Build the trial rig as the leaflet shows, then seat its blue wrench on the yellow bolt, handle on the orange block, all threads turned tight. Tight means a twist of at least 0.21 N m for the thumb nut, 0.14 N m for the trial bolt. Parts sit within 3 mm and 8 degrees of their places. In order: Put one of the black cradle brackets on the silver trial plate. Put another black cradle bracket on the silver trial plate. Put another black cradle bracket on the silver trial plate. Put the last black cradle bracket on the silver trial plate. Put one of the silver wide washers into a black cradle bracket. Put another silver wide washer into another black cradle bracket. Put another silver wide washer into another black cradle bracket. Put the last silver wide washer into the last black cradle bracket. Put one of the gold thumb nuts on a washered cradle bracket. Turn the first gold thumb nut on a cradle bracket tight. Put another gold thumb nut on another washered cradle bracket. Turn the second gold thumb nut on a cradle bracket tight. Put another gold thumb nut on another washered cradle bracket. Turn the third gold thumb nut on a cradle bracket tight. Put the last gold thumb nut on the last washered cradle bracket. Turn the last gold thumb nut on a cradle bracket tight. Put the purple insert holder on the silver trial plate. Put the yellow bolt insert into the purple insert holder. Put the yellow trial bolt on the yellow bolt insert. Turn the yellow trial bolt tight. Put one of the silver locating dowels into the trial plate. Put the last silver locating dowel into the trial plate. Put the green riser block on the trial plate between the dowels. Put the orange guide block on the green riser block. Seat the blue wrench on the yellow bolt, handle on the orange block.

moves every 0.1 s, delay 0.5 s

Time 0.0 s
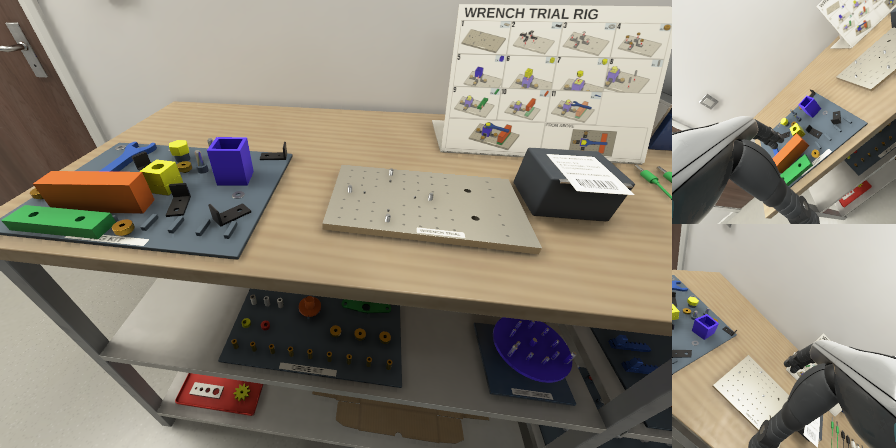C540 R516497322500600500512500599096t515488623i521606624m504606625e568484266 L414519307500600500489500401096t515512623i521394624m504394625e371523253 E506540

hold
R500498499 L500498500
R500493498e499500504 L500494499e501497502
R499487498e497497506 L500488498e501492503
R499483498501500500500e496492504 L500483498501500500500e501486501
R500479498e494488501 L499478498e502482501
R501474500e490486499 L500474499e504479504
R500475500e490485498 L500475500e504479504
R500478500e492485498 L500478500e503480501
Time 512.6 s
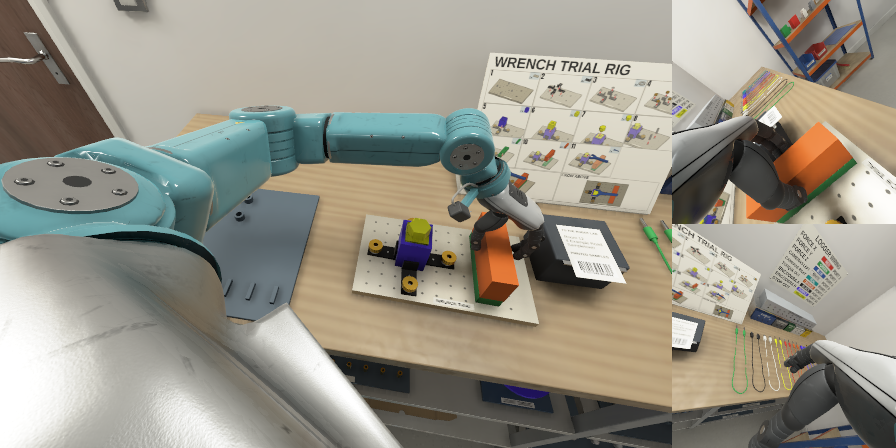C550 R638544255500600501577500564096t515488623i521606624m504606625e603501167 L572608328504600498402505520050t515486625i524420626m506421626e475566346 E550550

L498474502
L488465509500499500500
L475464517499497500500
L461476528500494500500
L451491536500492500500
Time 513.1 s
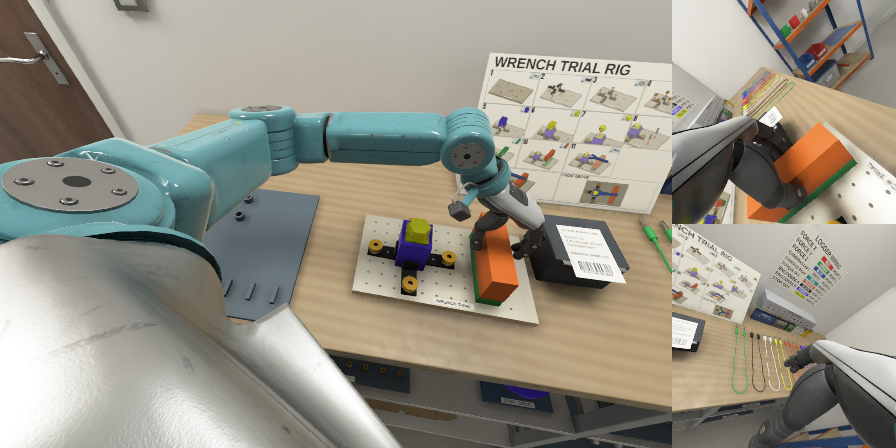C550 R638544255500600501577500564096t515488623i521606624m504606625e603501167 L572608328504600498402504520050t515486625i524420626m506421626e475565346 E550550

L445500538500490501500e442485501
L444501537500489501500
L444500536500488501500
L443500535500486500500
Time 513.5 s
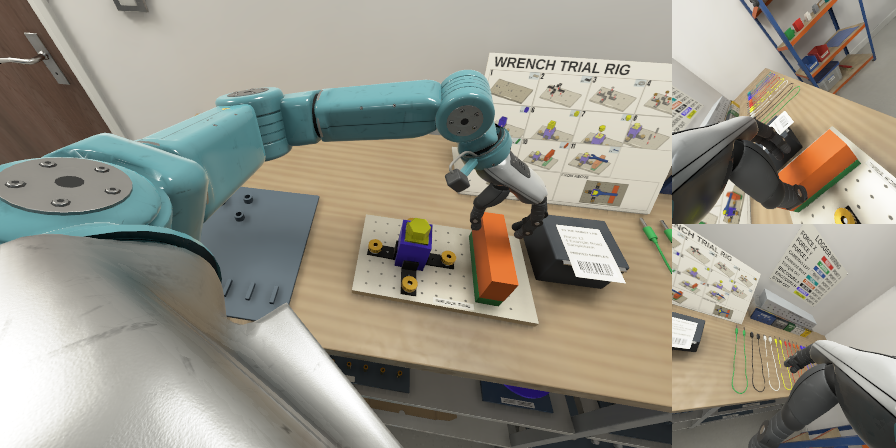C550 R638544255500600501577500564096t515488623i521606624m504606625e603501167 L564593333505600498401505516050t515485625i524420626m506421626e465558349 E550550

L442500533500483500500
L441500530500480501500
L440500527500477501500
L439500525500474500500
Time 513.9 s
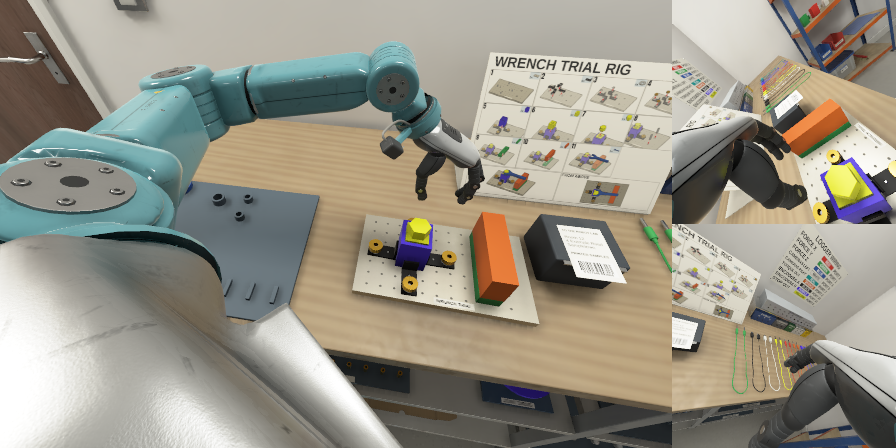C550 R638544255500600501577500564096t515488623i521606624m504606625e603501167 L541593349505600499400505501050t515485625i524420626m506421626e440551348 E550550

L438500522500471500500
L437500518500468501500e469468466
L440500514500467501500e473474466
L443499511500466500500e478481468
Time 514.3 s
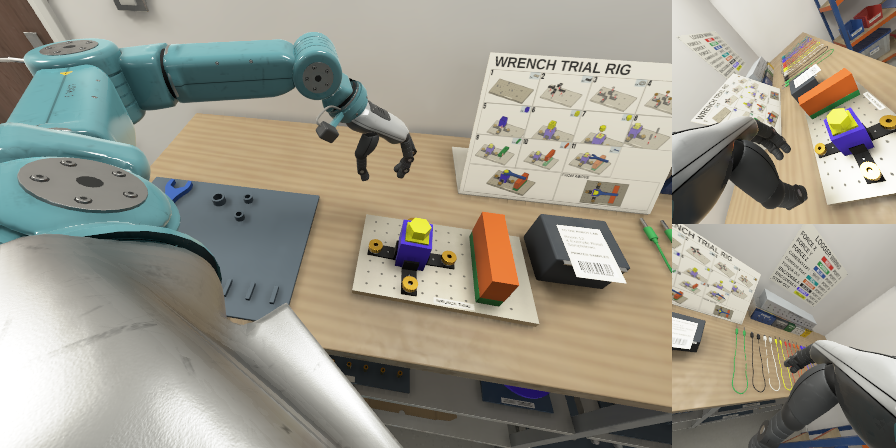C550 R638544255500600501577500564096t515488623i521606624m504606625e603501167 L516593363505600501403505475050t515485625i524420626m506421626e418539338 E550550

L446500508500465500500
L449500506500465501500
L451500503500465501500
L453500502500465500500
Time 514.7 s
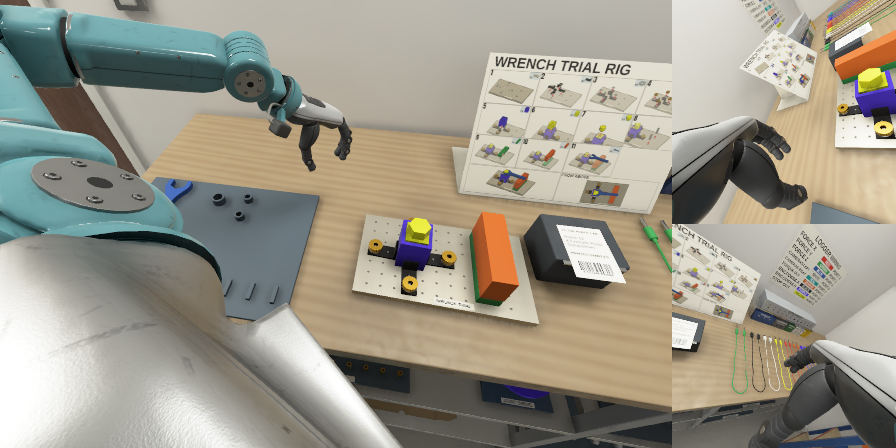C550 R638544255500600501577500564096t515488623i521606624m504606625e603501167 L490593372504600502424504436050t515485625i524420626m506421626e405525324 E550550

L454500500500465500500
L456500499500466501500
L457500498500466501500
L458500497500465501500
